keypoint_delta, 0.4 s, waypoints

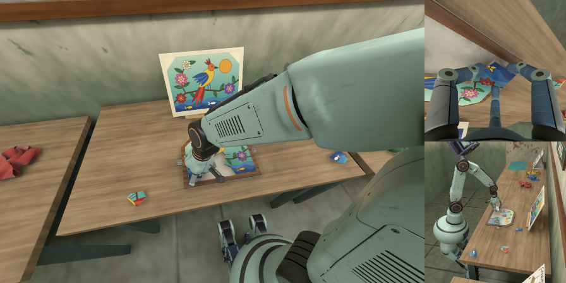R -60 520 222, -20 98 1, -95 -19 -26, 46, tips 0 -30 145, 27 16 145, -27 16 145. Base. Head -10 55. Camera 561, 0 82 57, 100 0 0

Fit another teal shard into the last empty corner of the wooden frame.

R499512499488497498516503506t500514495i478491491m523489490 E500500
